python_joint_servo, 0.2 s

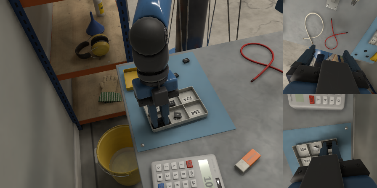R joints 30 40 42 6 -69 -28, 625 -503 18, 24 -2 -97, -6 -100 0, 17. L joints -34 40 74 0 -114 34, 554 -98 197, 0 0 -100, 0 -100 0, 94. Torso joints 766. Camera 953 -629 528, -63 17 -76, 34 94 -8
right.servo_j([0.523, 0.690, 0.724, 0.113, -1.199, -0.492])
right.gripper.move(0.017)
left.servo_j([-0.585, 0.704, 1.286, 0.000, -1.989, 0.585])
left.gripper.move(0.094)
torso.move(0.766)

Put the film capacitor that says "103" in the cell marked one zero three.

right.servo_j([0.523, 0.689, 0.726, 0.113, -1.199, -0.492])
right.gripper.move(0.032)
